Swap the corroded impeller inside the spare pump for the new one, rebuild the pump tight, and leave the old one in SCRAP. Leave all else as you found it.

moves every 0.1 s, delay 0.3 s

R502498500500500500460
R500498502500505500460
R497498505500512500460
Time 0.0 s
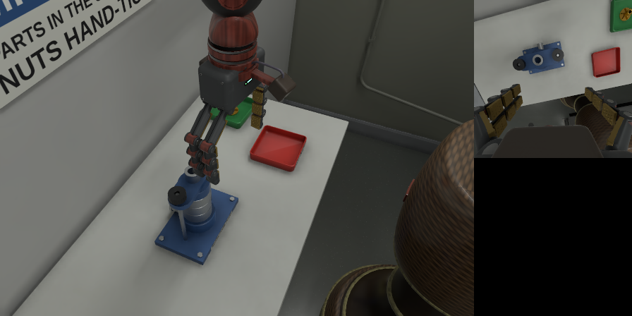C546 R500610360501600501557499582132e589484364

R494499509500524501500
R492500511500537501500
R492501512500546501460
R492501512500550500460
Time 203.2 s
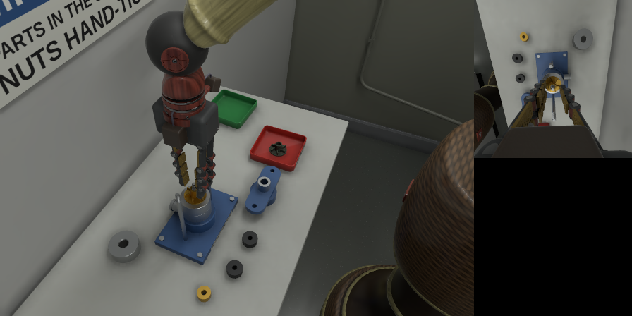C546 R481630362500600500409500541034e569501364

R448494475
R443505473
R446513474
R458529479
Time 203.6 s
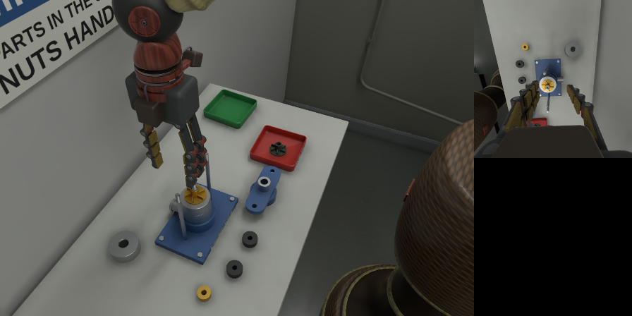C546 R474617359500600500409500542064e567501362

R471542485
R486553493
R495555497
R501550500
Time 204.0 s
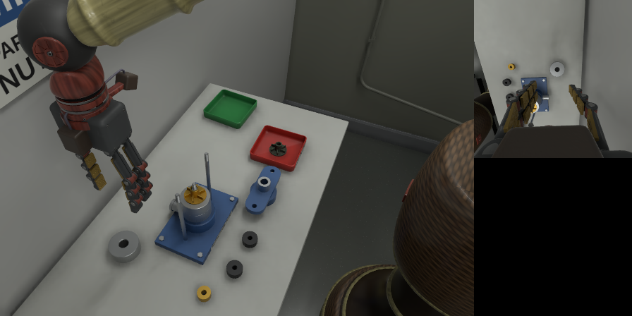C546 R450623347502600501409501542073e550519357

R502540500
R502526500
R502516500
hold
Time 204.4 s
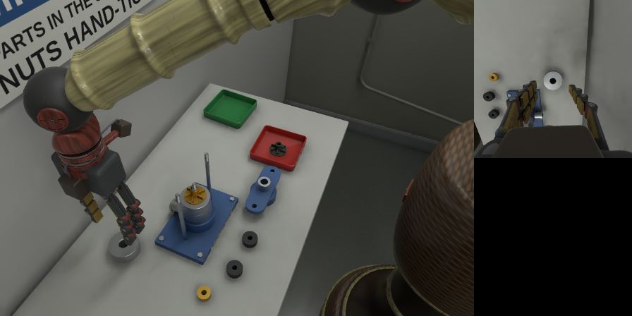C546 R446644345501600500409501542073e542533355

hold
R502498500
hold
hold
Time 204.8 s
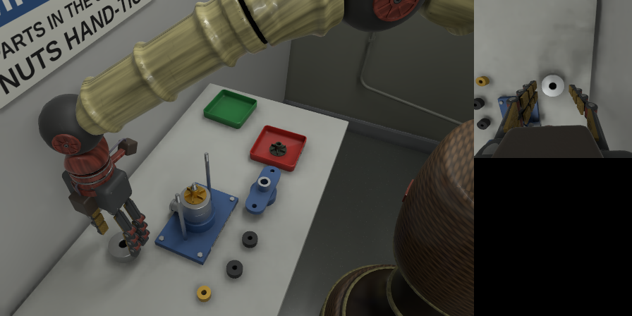C546 R446652345501600500409501542073e541536355

hold
R501502501
R501506501
R502512501
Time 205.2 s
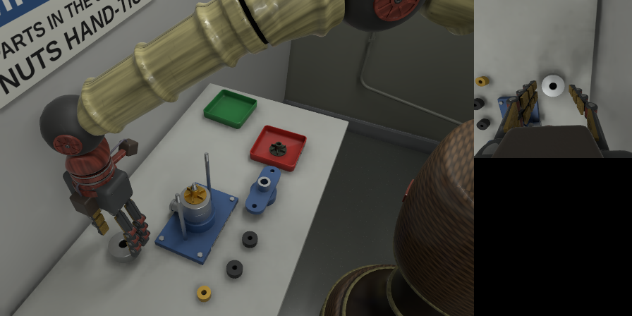C546 R446652345500600500409500542073e541536355

R501515500
R502513500
R502508500500500501500
hold
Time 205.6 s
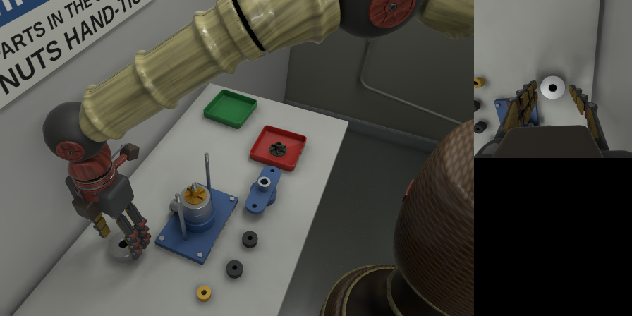C546 R446656345501600500409500542073e540538355

hold
hold
hold
R501499500500500500480
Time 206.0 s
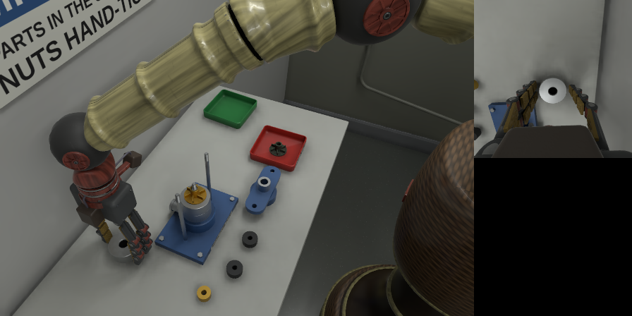C546 R446660345500600500409500542073e539540355

hold
hold
hold
hold
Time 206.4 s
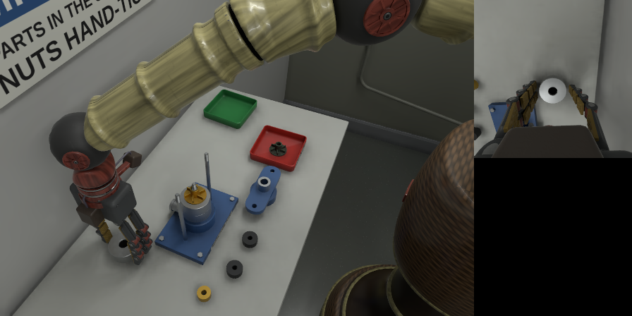C546 R446660345500600500409500542073e539541355

hold
hold
hold
hold
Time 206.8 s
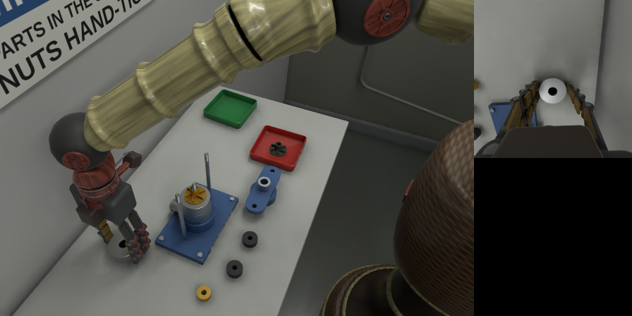C546 R446660345500600500409500542060e539541355

hold
R502497501
R502492501
R502484500
R501469500
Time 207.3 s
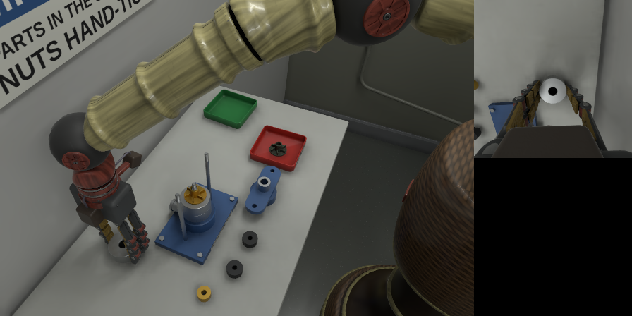C546 R446660345500600500409500542058e539541355

R502456500
R502442500
R503435501
R507432503
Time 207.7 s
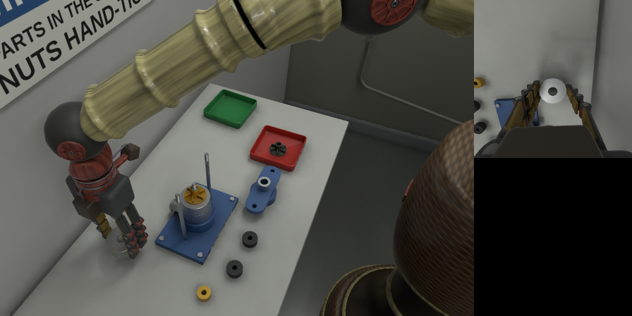C546 R445653345500600500409500542058e541537355

R514437506
R527449512
R540462518
R553479524
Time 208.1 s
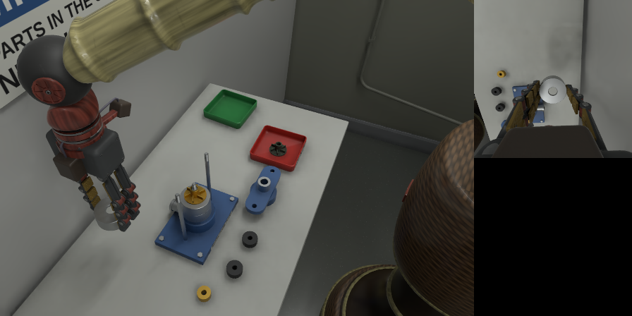C546 R447628346499600500409499542058e547524356

R558490527
R556501525
R547507521
R532516514
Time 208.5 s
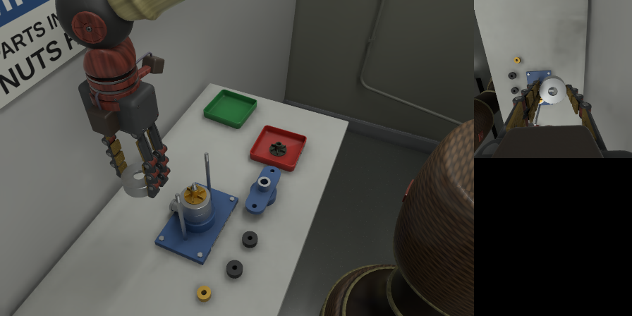C546 R463616353499600500409499542058e560507360

R519522509
R508520504
R504514502
hold
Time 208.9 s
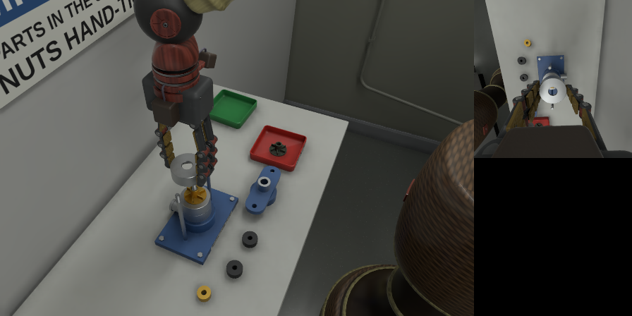C546 R480620361499600500409499541058e572498364

R503499500
R502496500
hold
hold
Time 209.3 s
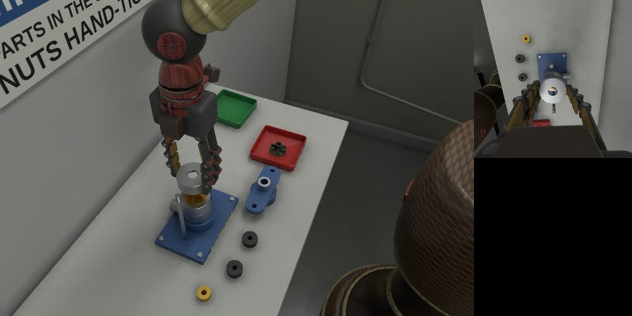C546 R481626362500600500409500541058e571500364

hold
hold
R502501500
R502506501
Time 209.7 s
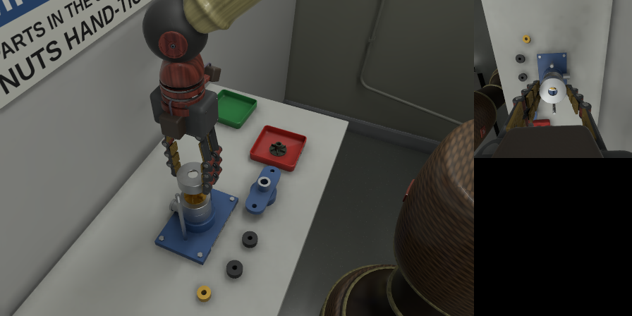C546 R481626362500600500409500541058e571499364

R501514501
R501518501
R501518500
R502514500
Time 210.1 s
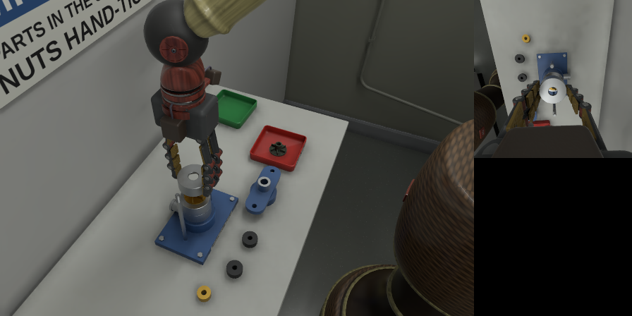C546 R481628362500600500409500541058e570500364

R502508500
R502504500
hold
hold
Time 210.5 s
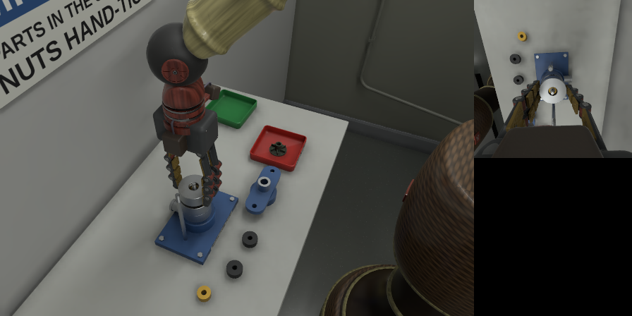C546 R481636362500600500409500541058e567504364

hold
R502498500500500500514
hold
hold
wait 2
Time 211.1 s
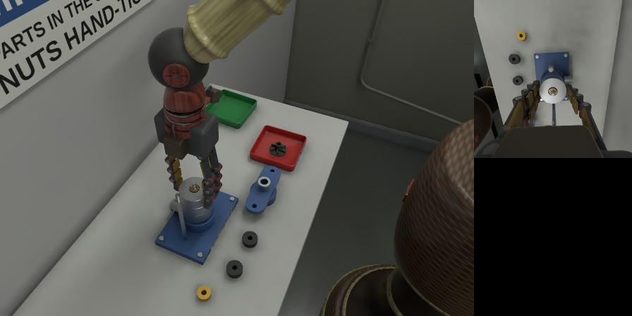C546 R481637362500600500409500541058e566504364

hold
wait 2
R501493501
R501486500
R501473500
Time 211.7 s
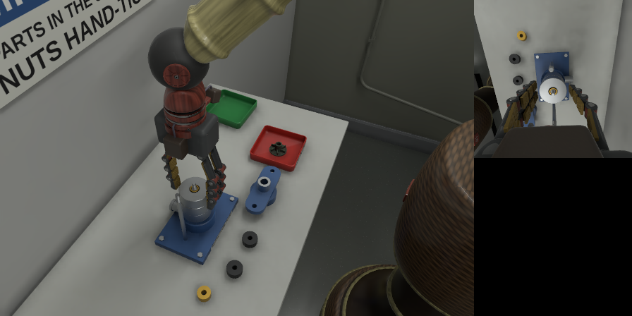C546 R481637362500600500409500541072e566504364

R503464499500499500464
R503459494500498500500
R504463485500496500500
R505473470500492500500
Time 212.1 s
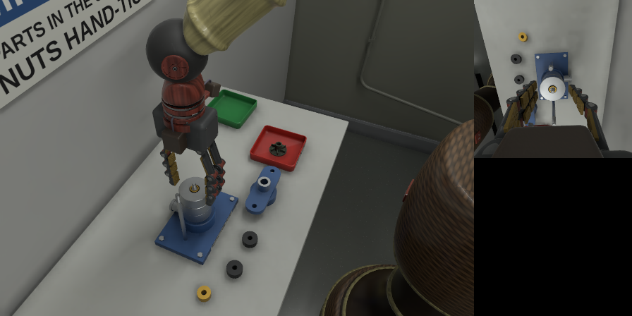C546 R481634362500600500409500541072e568502364

R508486456500489500500
R509495444500485500500
R510500439500481500500
R510509442499477500500
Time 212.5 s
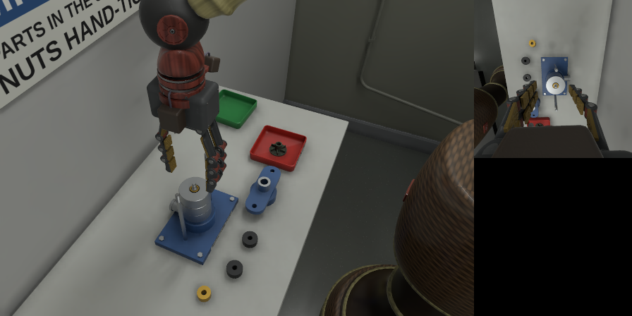C546 R482618356499600500407499536070e574496361

R509520451499474500500
R507537466499473500500
R504548479499473500500
R503554491500476500500
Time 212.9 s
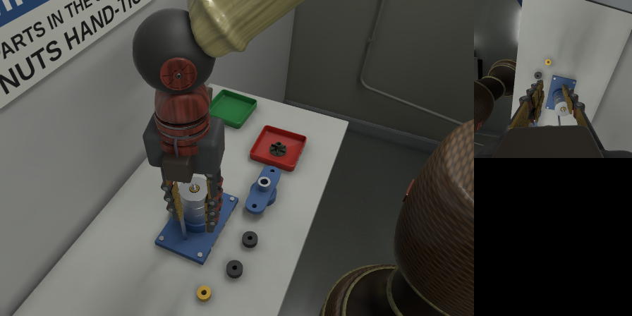C546 R485618335500600501401499515042e575496352

R501550498500479500500
R502542501499483501500
R502532502499487501500
R502520501499491501500
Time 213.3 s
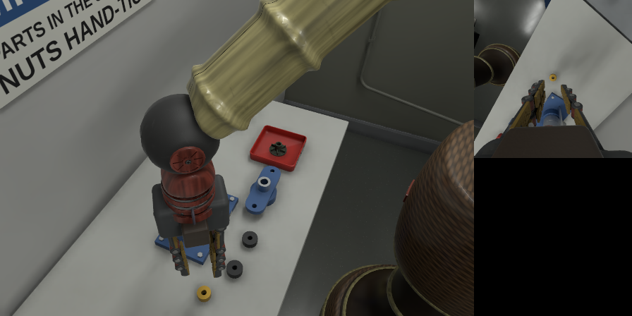C546 R486637322500600500403500475036e569505345

R502512501500495501500
R501505501500498501500
hold
R501498500
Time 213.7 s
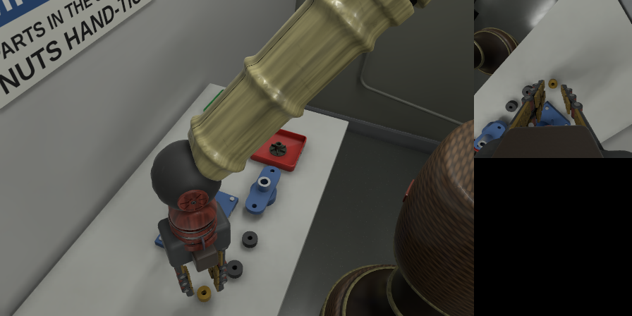C546 R487651322501600500410500456036e563512344

R501498500500500500500
hold
hold
R501501500
R502506500
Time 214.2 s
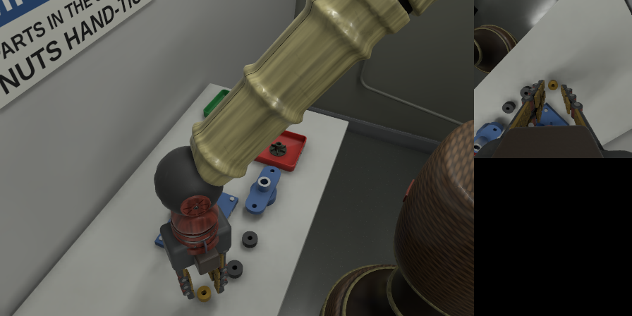C546 R487653322500600500411500454036e563513344

R502512500
R502516501
R502514501
R502509501
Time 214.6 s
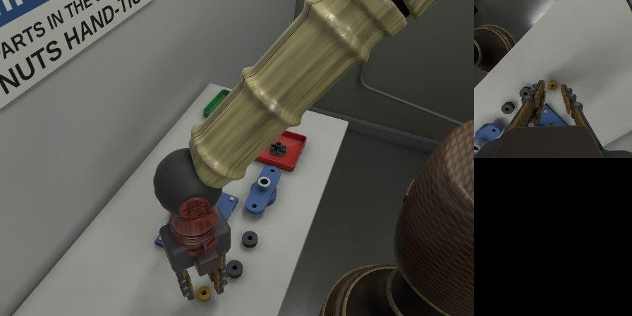C546 R487654322500600500411500454036e562514343

R501502500
hold
hold
R502498500500500500482
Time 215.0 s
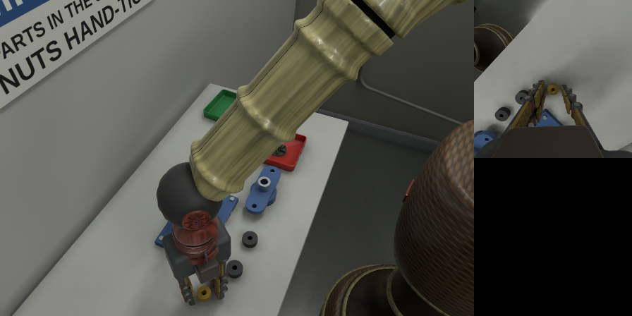C546 R486660322500600500411500454036e560517343

hold
hold
hold
R501498501
hold
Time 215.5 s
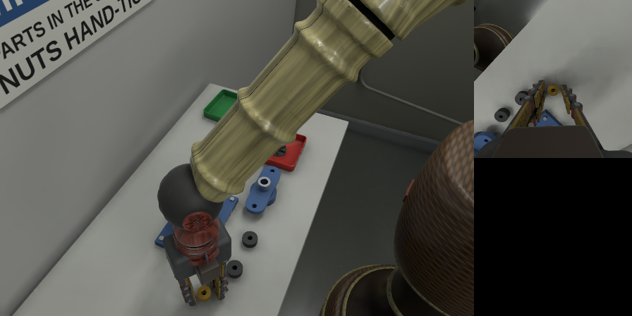C546 R487661322500600500411500454036e560517343

hold
hold
R502497500
R502492500
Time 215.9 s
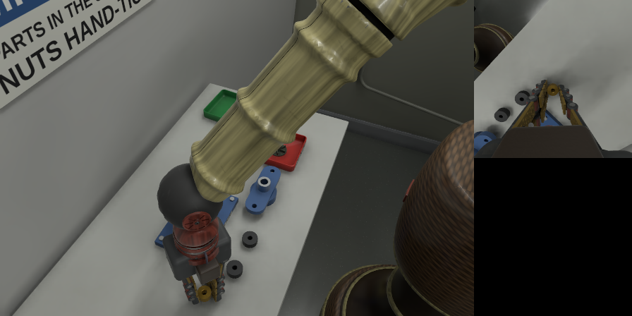C546 R487661322500600500411500454024e560517343

R501484500
R501471500
R501458500500499500500
R501444500500496500500
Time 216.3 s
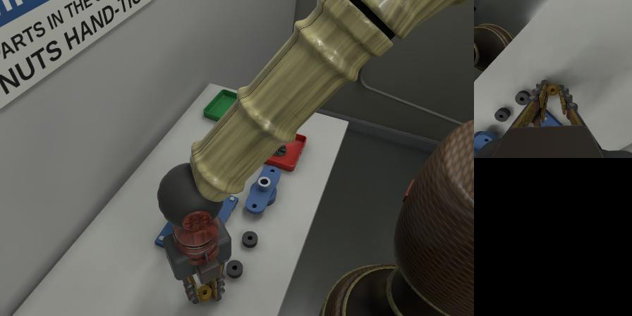C546 R487660322500600500411500454023e560517343

R501434501500492500500
R501432507500486500500
R499437515500481500500
R497450530500475499500
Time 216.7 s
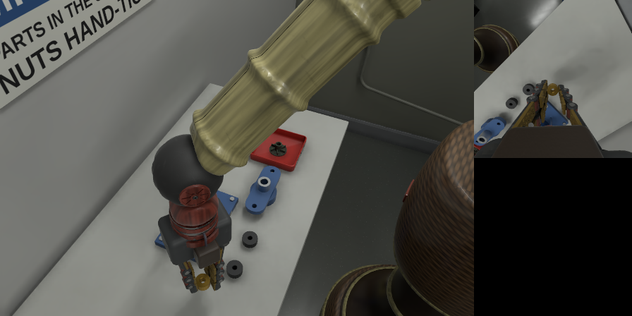C546 R487648322500600500412500453023e566508345

R494464544501471499500
R493481558501468500500
R492492563501468501500
R493501560501472500500
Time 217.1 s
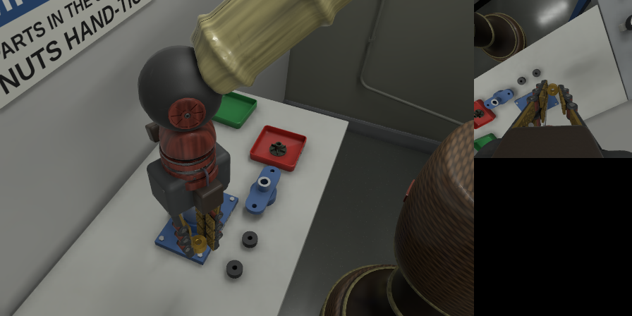C546 R486623326499600499423499436023e575497350

R494506551501477500500
R496515535501482500500
R499522520501487501500
R501521508501493501500
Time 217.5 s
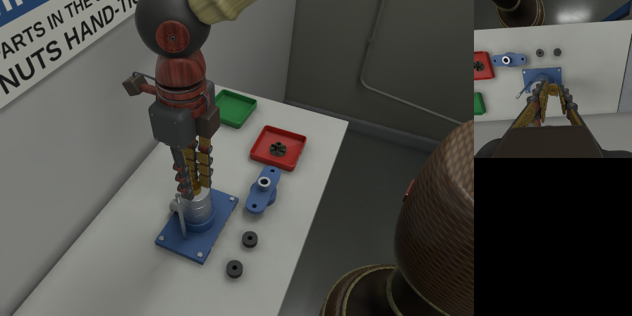C546 R483617351500600499461499408023e575496360

R502514503
R501505501
hold
hold
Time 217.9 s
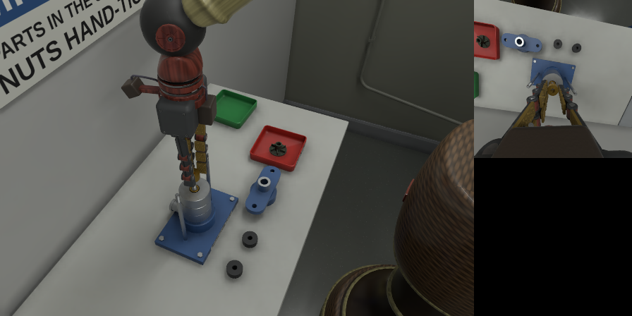C546 R481625361501600500480500402023e571499364

hold
hold
R502499500
R502500500
R502501500
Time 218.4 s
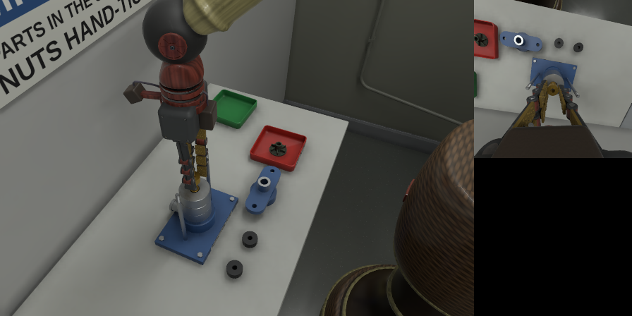C546 R481627362500600500480500402023e570500364

R501502500
R501504500
R501504500
R502504500
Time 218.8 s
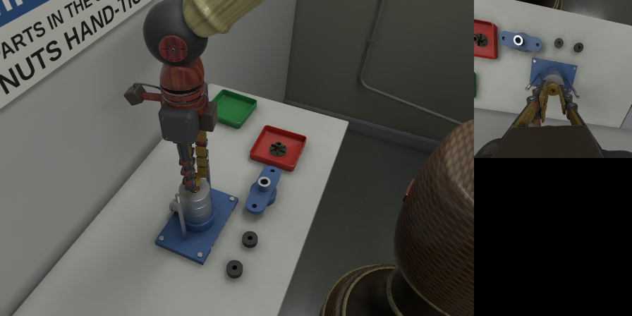C546 R481628361500600500480500402023e570500364

R502503500
R502503500
hold
hold
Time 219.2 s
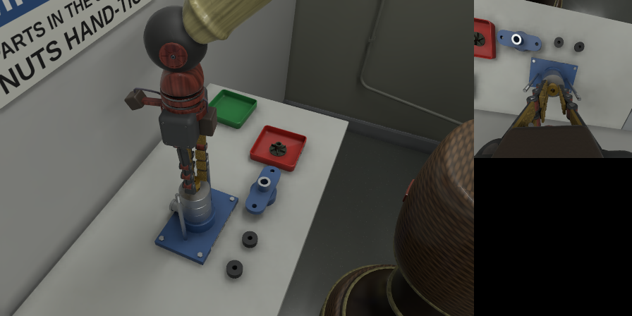C546 R481630361500600500480500402023e569501364

R501499500500524500500
R501499501500549500500
R501499501499563500500
R501499501499564500500
